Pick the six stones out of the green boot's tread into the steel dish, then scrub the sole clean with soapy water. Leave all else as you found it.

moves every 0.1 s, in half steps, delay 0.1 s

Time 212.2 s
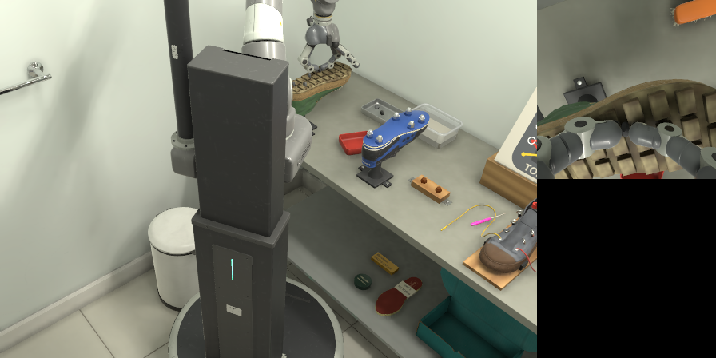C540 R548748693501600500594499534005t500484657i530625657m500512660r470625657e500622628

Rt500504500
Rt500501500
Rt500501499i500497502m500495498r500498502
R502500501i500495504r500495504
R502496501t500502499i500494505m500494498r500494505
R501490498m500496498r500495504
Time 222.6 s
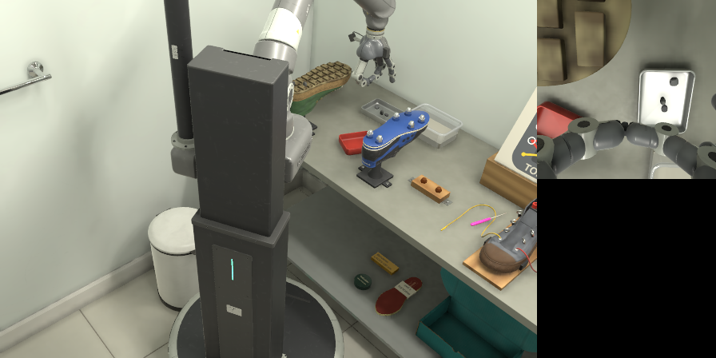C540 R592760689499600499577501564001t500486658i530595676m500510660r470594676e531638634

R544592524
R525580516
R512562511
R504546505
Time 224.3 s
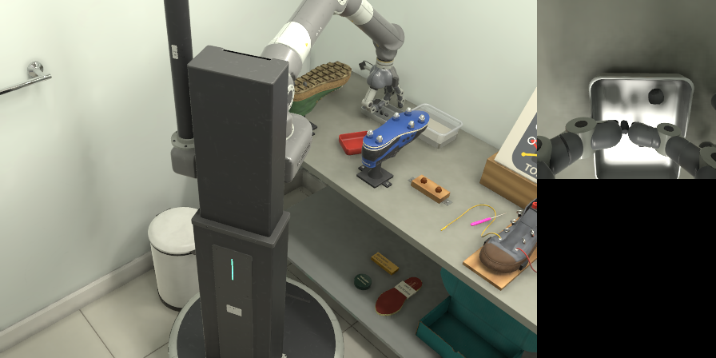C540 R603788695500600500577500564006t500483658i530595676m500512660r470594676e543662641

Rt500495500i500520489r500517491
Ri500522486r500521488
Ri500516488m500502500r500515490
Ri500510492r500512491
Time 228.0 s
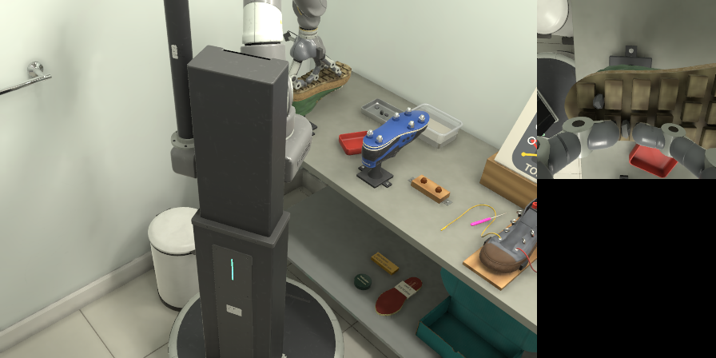C540 R534749669500600500577500564010t500481658i530625657m500515660r470625657e498608611

Rt500503500m500495500
Rt500504500m500499500
Rt500504500m500501500
Rt500501499m500496498r500499501
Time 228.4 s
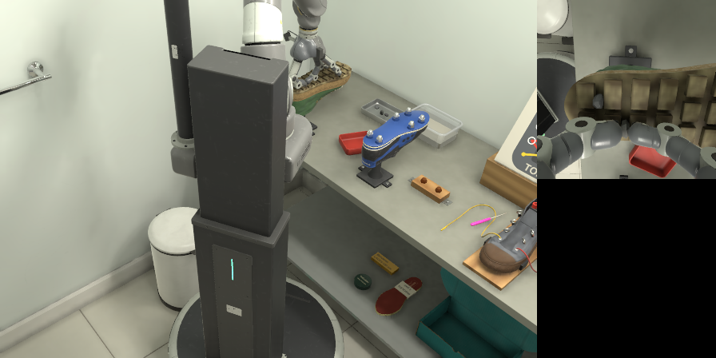C540 R534748669500600500577500564005t500484658i530625657m500512660r470625657e498608611

Rt500506496i500496503m500487493r500494505
Rt500510493i500493506m500479487r500493506
R500498500t500512493i500493506m500479487r500492506
R500492500t500512493i500492506r500492506
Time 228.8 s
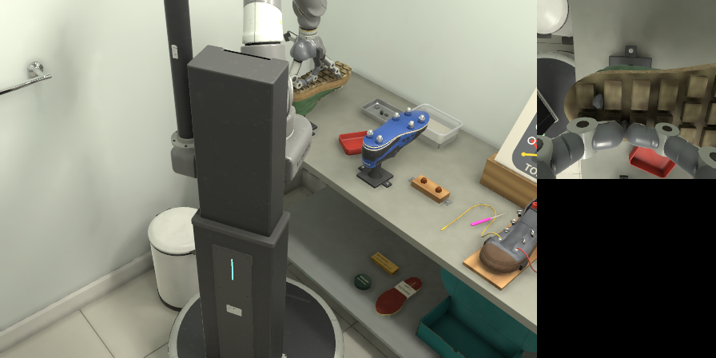C540 R534749669500600500577500564002t500485657i530621660m500510659r470620661e498608611

R500490500i500492506r500492506
R500488500t500513493i500492506r500492505
R503480499i500492505r500492505
R509470500i500492505r500492505
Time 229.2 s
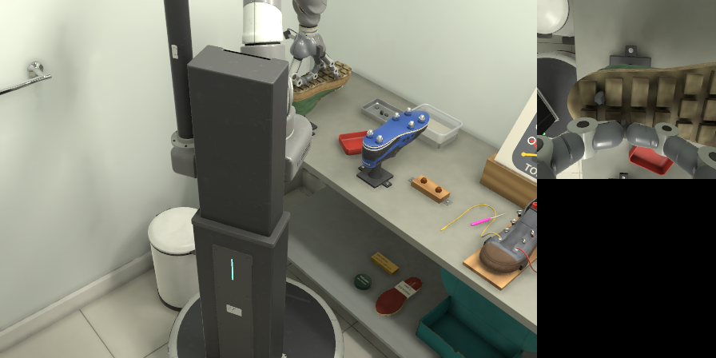C540 R534746669500600500577500564001t500485657i530612667m500510659r470610668e498607610

R526466503i500492505r500492505
R546470507500502500500i500492505m500479487r500492505
R574480511500504500500r500491504
R599494515500506500500
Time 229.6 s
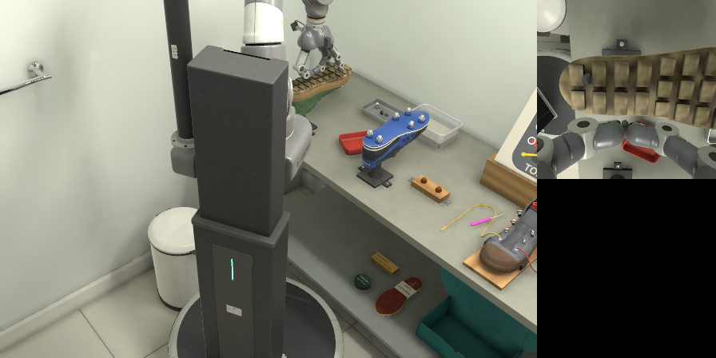C540 R542739671500600501578499563001t500485657i530602674m500510659r470601673e500605607

R615510519500506500500i500499500r500495502
R621524525501506498500
R619538528e558556561
R613552532t500513492i500497501e564566562
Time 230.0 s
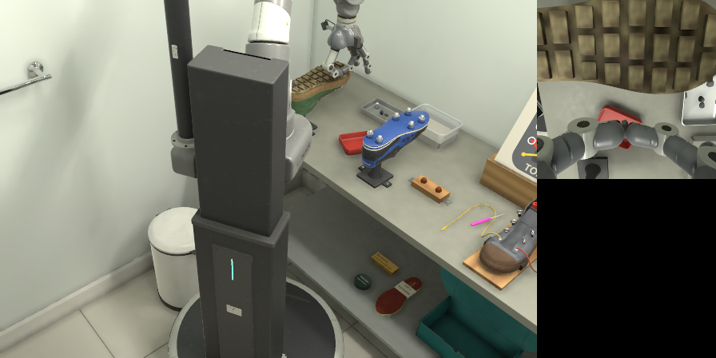C540 R567742675500600500580499560001t500485658i530599675m500510660r470595676e511612616

R606566535501498498500e571576557
R599576536503496499500e574582552
R593582535503496499500i500497501
R589588537501494498500
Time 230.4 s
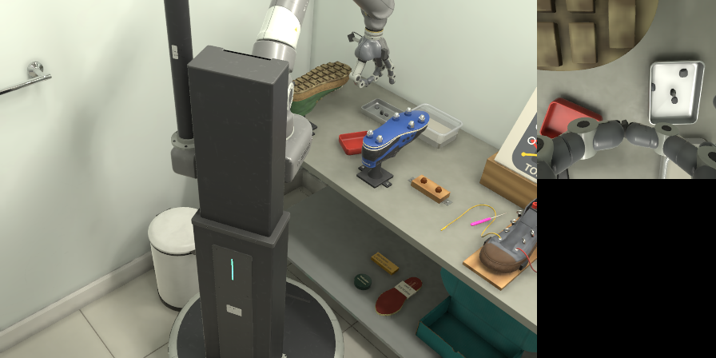C540 R593760684500600500579500562001t500485658i530596676m500510660r470594676e530635633

R575590534
R558592527503496499500
R539582517
R518566510
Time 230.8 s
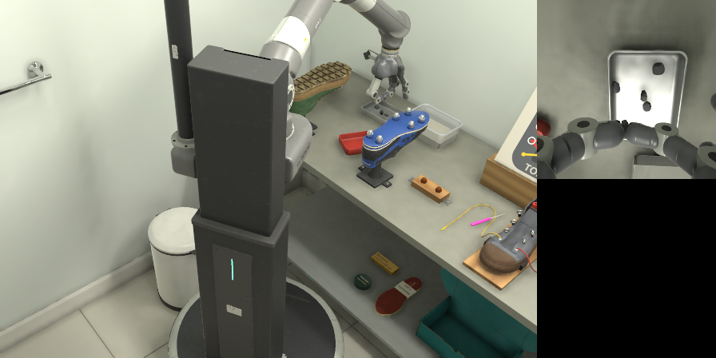C540 R607779690499600499577501564001t500485657i530594676m500510660r470594676e543656638

R506550506
R501536503
R499522502
R497510501
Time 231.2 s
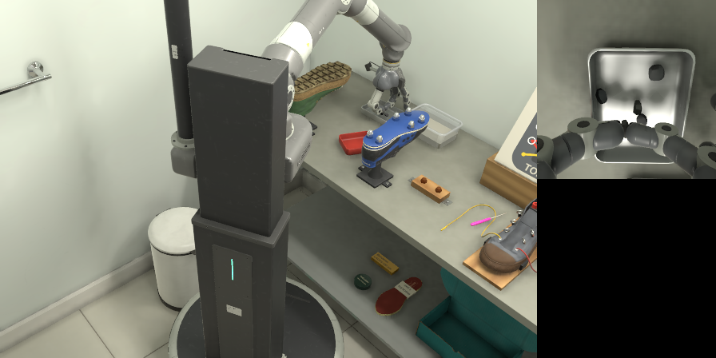C540 R608788690500600500577500564001t500485658i530594676m500510660r470594676e545661639

hold
hold
hold
Rt500507496m500489494
Rt500501500m500499500
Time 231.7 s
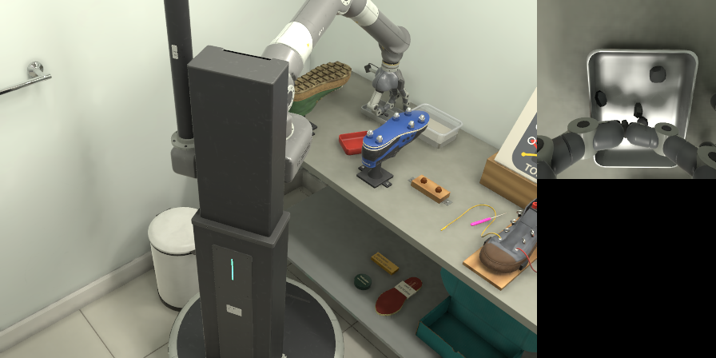C540 R608788691500600500577500564001t500485658i530594676m500510660r470594676e545662640

Rt500498500m500501500
Rt500497500m500503500
Rt500496499m500503499
Rt500492500i500509496m500509500r500509496
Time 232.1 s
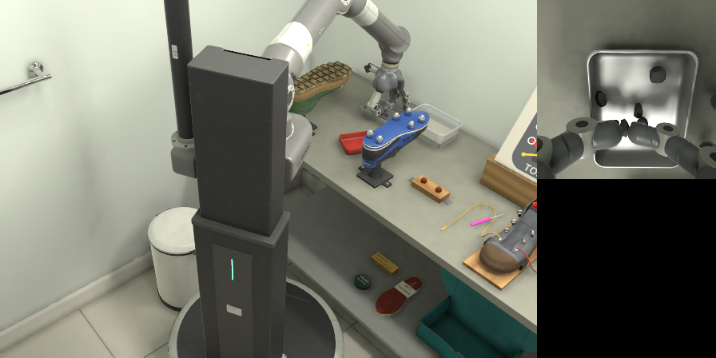C540 R607788691500600500577500564005t500483658i530594676m500512660r470594676e545662640

Rt500495500i500519490m500508500r500519490
Ri500520489r500520488
Ri500516489r500516489
Ri500511491r500513490
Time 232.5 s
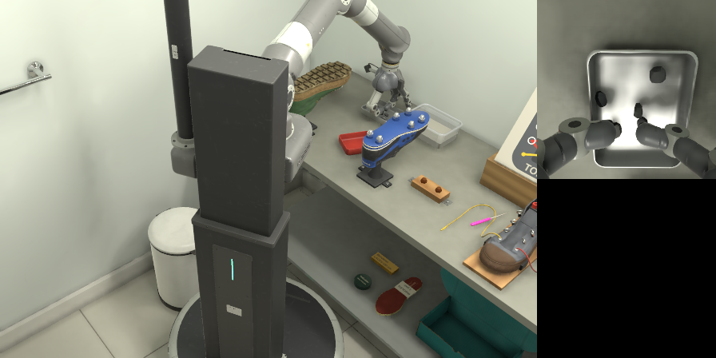C540 R607788691500600500577500564018t500478658i530611668m500520660r470610668e545661640

Ri500505496r500509493
Ri500506495r500506495
R500492500
R500478500i500505496
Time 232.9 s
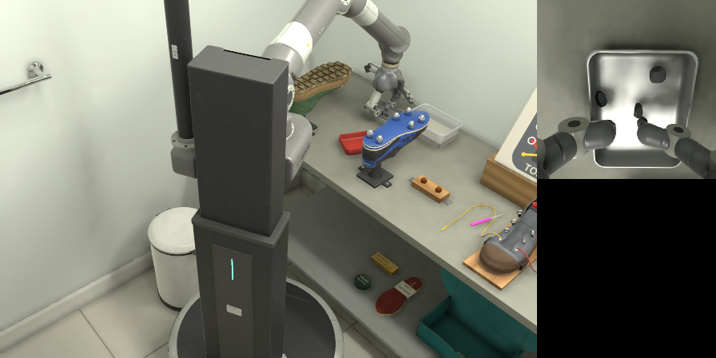C540 R607788691500600500577500564020t500477658i530619662m500520660r470623658e545661640

R496462498i500505496
R491448495i500505496
R477434492
R457424483
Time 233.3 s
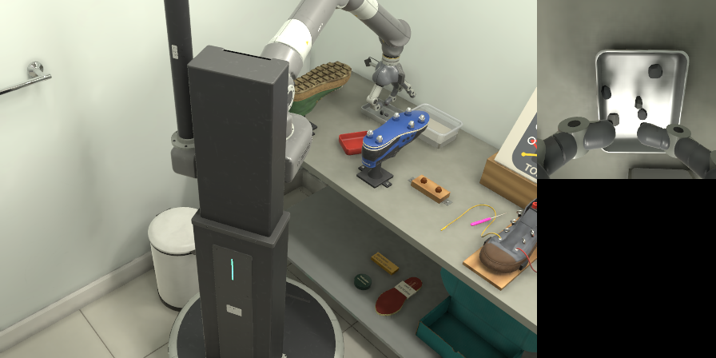C540 R607780690500600501577499564020t500477658i530623659m500520660r470624657e543655638

R436418474
R420420468500502500500
R407426465e423412469
R403432465497502501500e422420464
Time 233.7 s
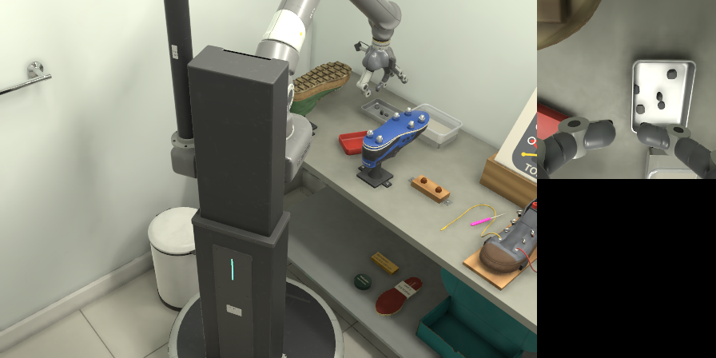C540 R594763685501600502577498563020t500477658i530624657m500520660r470624657e532636632

R399436468497502501500e426426455
R395440468e428432452
R391448470
R385460476
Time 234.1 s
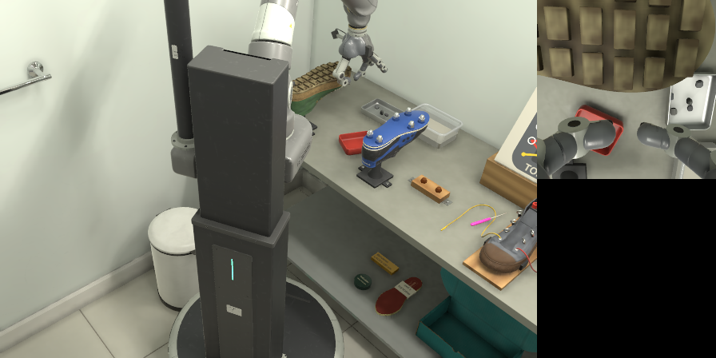C540 R571749677501600502578498562020t500477658i530624657m500520660r470624657e515618622

R383470480
R382478483496498503500
R384488487
R396498491497498501500
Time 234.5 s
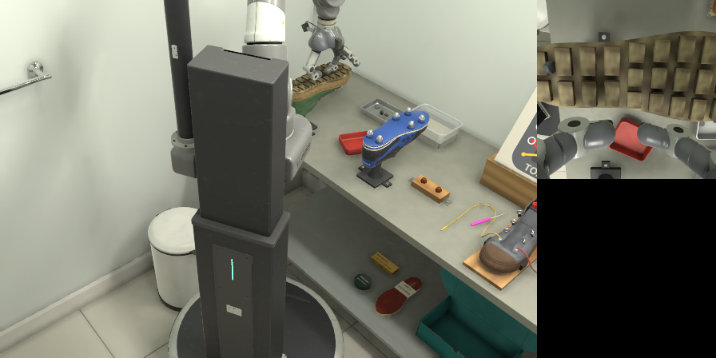C540 R546741672501600502578498563020t500477658i530624657m500520660r470624657e502608610

R417508493497496501500
R441520495
R465524497
R485524499
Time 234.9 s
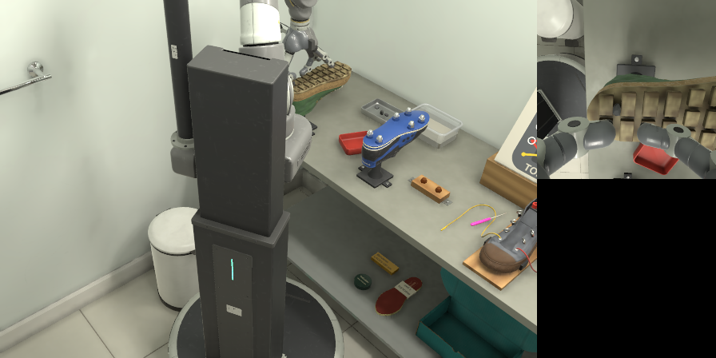C540 R527743671501600500577499564020t500477658i530624657m500520660r470624657e494606607

R496522500
R500520500
R500512500
hold
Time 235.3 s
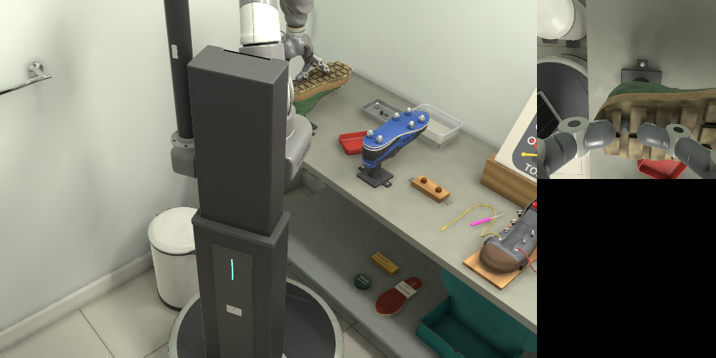C540 R525748671500600500577500564020t500477658i530624657m500520660r470624657e494607610

hold
Rt500504500m500496500
R502502501t500505500m500495500
hold
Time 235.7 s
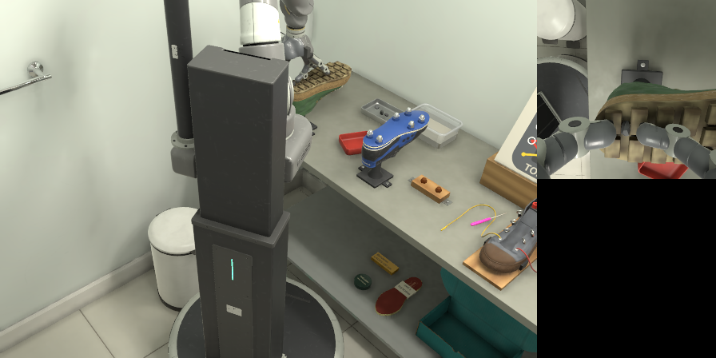C540 R525748670500600500577500564017t500479658i530624657m500519660r470624657e494607610

Rt500504500m500495500
Rm500495500
Rt500503500
Rt500504500m500495500
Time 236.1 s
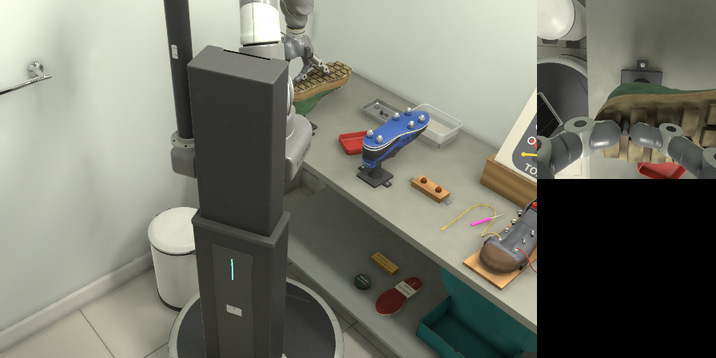C540 R525748671500600500577500564007t500483658i530624657m500513660r470624657e494608610

Rm500495500
Rt500499500m500499500
Rt500501498i500498502m500496497r500498502
R500502500i500496503r500495504
R498496499t500504499m500495498r500494505
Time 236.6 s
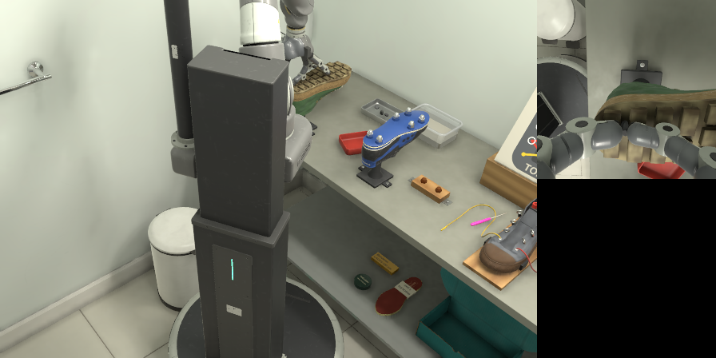C540 R525749671500600500577500564003t500484657i530623659m500510659r470623659e494608610

R500490500i500497502r500495504
R501488498i500496503r500497503
R501486498t500503499i500496504m500494497r500497503
R504478500t500504498i500495504m500493496r500496503
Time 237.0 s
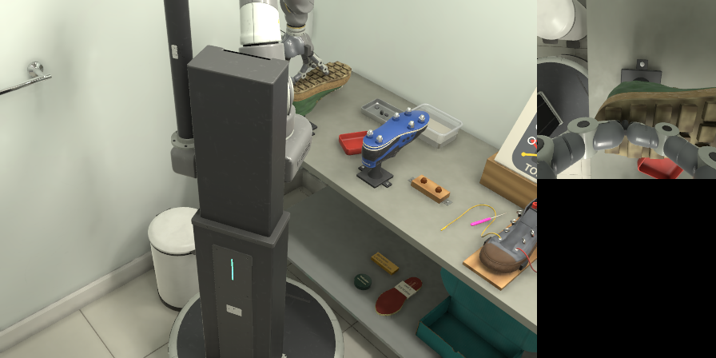C540 R525747670500600500577500564002t500485658i530619662m500510660r470618662e494607609

R511468504i500495503m500492496r500499500
R530466507t500505498i500499501r500501499
R551470512t500505497i500497502m500491495r500497502
R579478518t500506497m500490494r500495504
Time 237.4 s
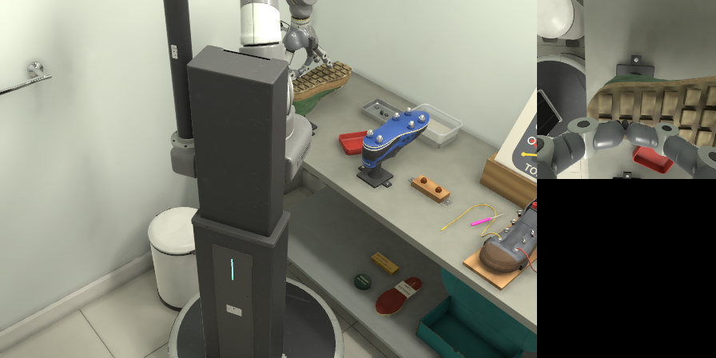C540 R530740672500600500577500564001t500485658i530615665m500510660r470617664e495605606

R602486522503500499500i500498501m500489494
R615496524t500507496i500497502m500488493r500496502e539526537
R618506526
R616520529t500508496i500496503m500486492r500498501
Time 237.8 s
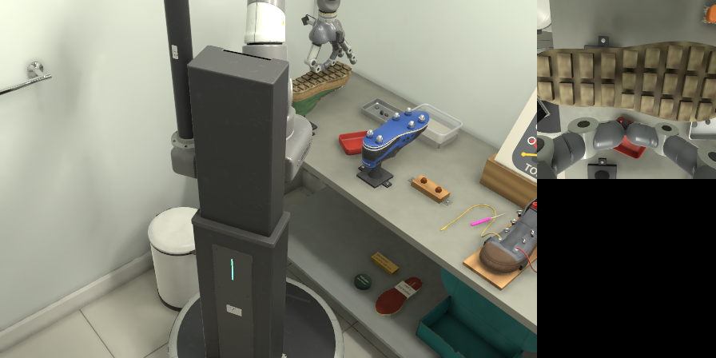C540 R552738677500600501576499564001t500485658i530611668m500510660r470610668e503608611

R615532531i500496502m500486491r500497502
R607548533
R595564538t500509495i500498501m500484490r500496502
R586576542t500510495i500498501r500496502
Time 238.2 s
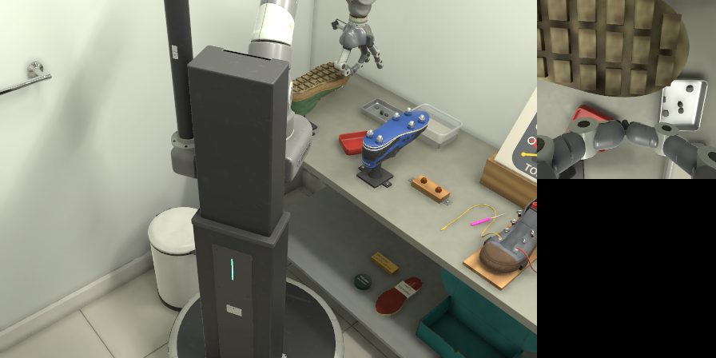C540 R577746684500600501576500565001t500486658i530606670m500510660r470607670e516620624

R581584544501500498500t500510494i500497502m500483489r500497502
R572592544
R559596542501502498500t500511494i500496502m500481488r500497502
R544594536
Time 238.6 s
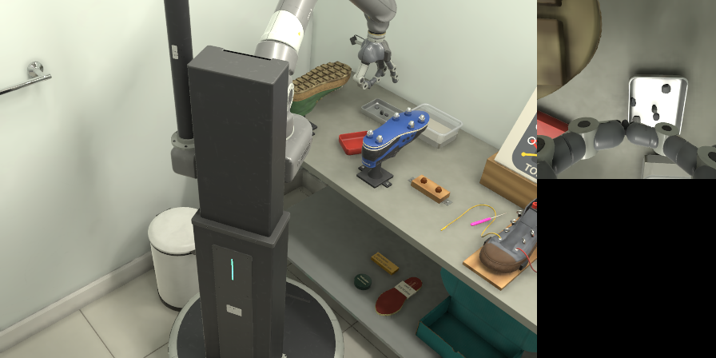C540 R594765694500600499576501565001t500486658i530604672m500510661r470604672e531641636

R530588525503500499500t500512493i500497502m500480487r500496502
R515570515i500497501m500479486
R505554507t500513492i500497502m500479485r500497501
R500538504i500497501m500478485r500497501
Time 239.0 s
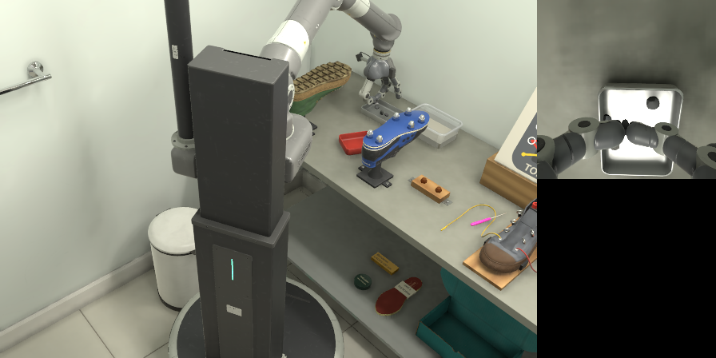C540 R600783698499600499577501564001t500486658i530599674m500510661r470600674e540659641

R499528502i500497501m500477484r500497501
R500516500
Ri500498501r500498501
hold
